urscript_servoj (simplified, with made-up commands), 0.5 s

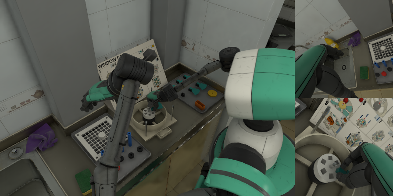R joints 84 60 -99 119 33 -78 91, 495 -241 856, 3 -9 -100, 92 -38 6, 2, tips 16 35 124, 16 59 126, 6 45 63, -10 43 56, -22 42 51. L joints 107 49 -50 114 81 -114 57, 424 172 1247, 0 0 -100, -100 0 0, 96, tips 15 12 123, 21 -106 124, 4 -106 125, -13 -107 122, -28 -104 102. Torso joints 253. Base. Camera 110 507 1719, 36 -63 -69, -87 -49 1
right: servoj([1.4681, 1.0550, -1.7218, 2.0748, 0.5813, -1.3665, 1.5962])
right: rq_move(251)
right: set_thumb([0.016, 0.035, 0.124])
right: set_index([0.016, 0.059, 0.126])
right: set_middle([0.006, 0.045, 0.063])
right: set_ring([-0.010, 0.043, 0.056])
right: set_little([-0.022, 0.042, 0.051])
left: servoj([1.8615, 0.8528, -0.8783, 1.9935, 1.4103, -1.9834, 1.0019])
left: rq_move(0)
left: set_thumb([0.015, 0.012, 0.123])
left: set_index([0.021, -0.106, 0.124])
left: set_middle([0.004, -0.106, 0.125])
left: set_ring([-0.013, -0.107, 0.122])
left: set_little([-0.028, -0.104, 0.102])
set_torso([0.253])
set_base([0.000, 0.000, 0.0000])

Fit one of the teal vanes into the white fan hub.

right: servoj([1.4542, 0.9177, -1.6923, 2.0028, 0.6626, -1.6389, 1.8837])
right: rq_move(255)
right: set_thumb([0.016, 0.044, 0.122])
right: set_index([0.017, 0.051, 0.123])
right: set_ring([-0.010, 0.042, 0.057])
right: set_little([-0.021, 0.041, 0.052])
left: servoj([1.8631, 0.8518, -0.8778, 1.9929, 1.4109, -1.9846, 1.0022])
set_base([0.000, 0.000, 0.0002])
